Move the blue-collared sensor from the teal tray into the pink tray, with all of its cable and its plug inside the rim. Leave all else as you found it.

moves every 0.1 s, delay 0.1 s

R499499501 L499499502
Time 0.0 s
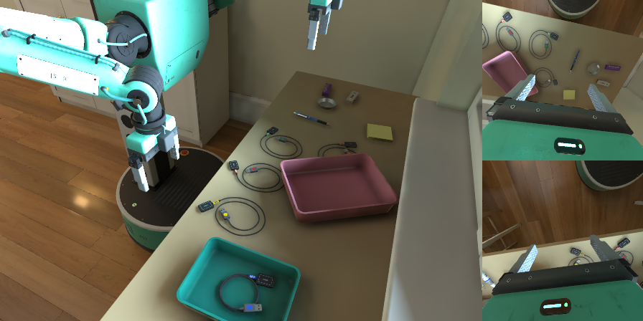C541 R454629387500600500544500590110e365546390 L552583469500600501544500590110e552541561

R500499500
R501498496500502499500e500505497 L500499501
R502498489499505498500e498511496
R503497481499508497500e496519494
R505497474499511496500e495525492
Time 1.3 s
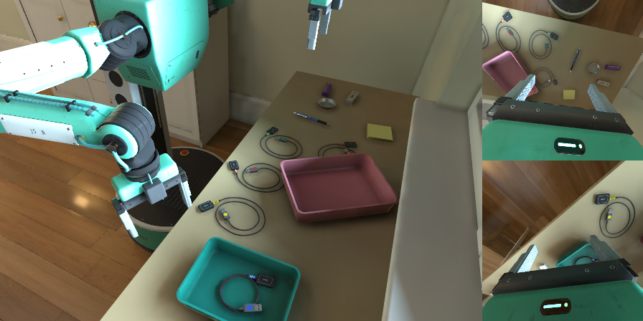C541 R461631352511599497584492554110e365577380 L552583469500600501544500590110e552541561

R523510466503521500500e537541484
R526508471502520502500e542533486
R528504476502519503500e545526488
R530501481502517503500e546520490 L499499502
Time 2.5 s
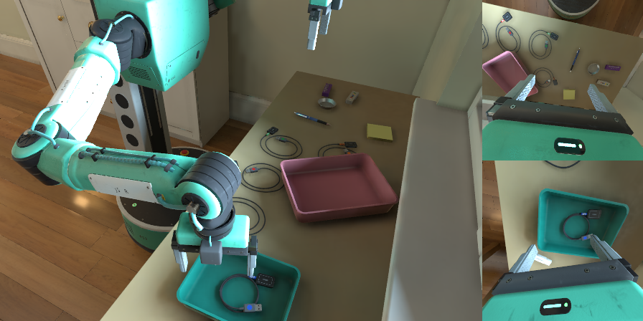C541 R490633327501600501600500491110e410599370 L552583469499600501544500590110e552541561

hold
hold
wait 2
R499498503
hold
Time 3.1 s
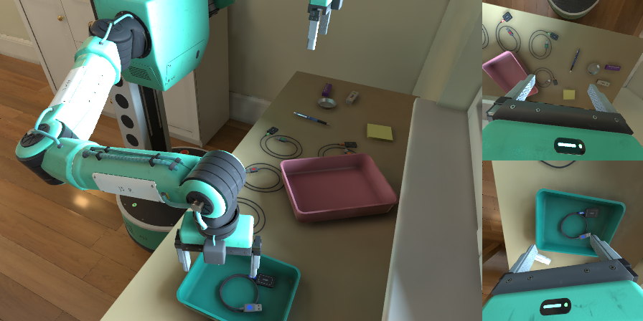C541 R490632327500600500600500491110e410599370 L552583469499600501544500590110e552541561

hold
hold
R499506502500501500460
R499515502500501500460
R499523502500501500460
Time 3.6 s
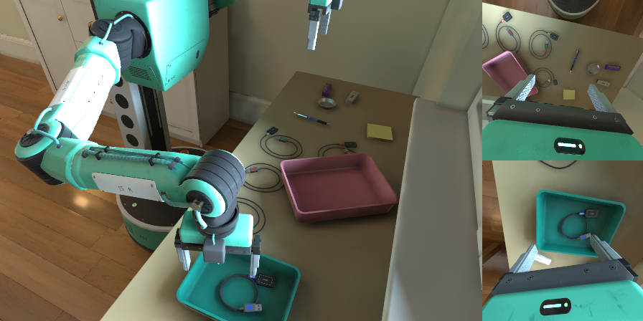C541 R490633327500600500600500490105e410599370 L552583469499600501544500590110e552541561

R500526502500501500460
R499527503500502500467
R499527502
R499526502
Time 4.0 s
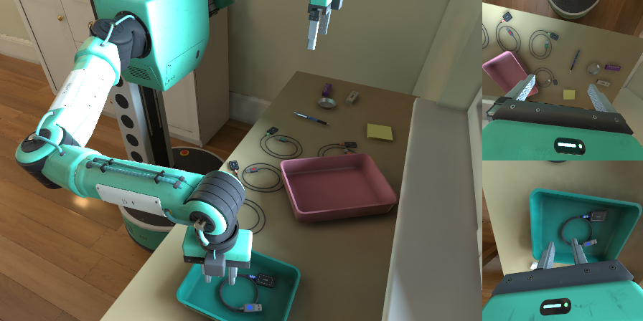C541 R490644328500600500599500488032e408603370 L552583469499600501544500590110e552541561

R500524502
R500518502
R500512501
R499505501
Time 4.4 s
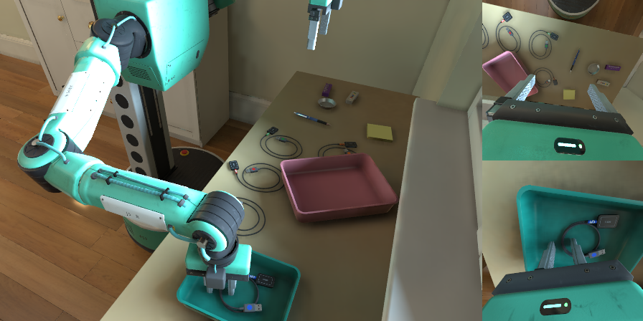C541 R490655328500600500599500488032e407606371 L552583469499600501544500590110e552541561

hold
hold
R499502501
R499500501500500500484
hold
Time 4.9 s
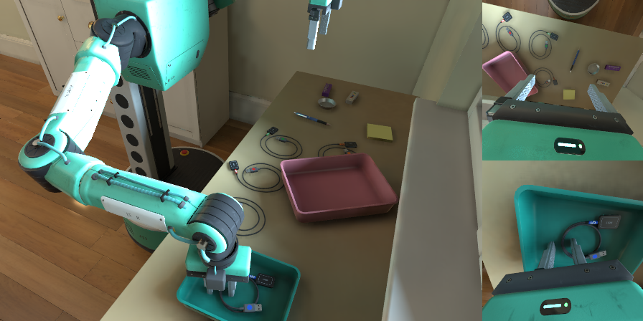C541 R490655328500600500599500488032e408606371 L552583469500600501544500590110e552541561

hold
hold
R500500501499500500484
hold
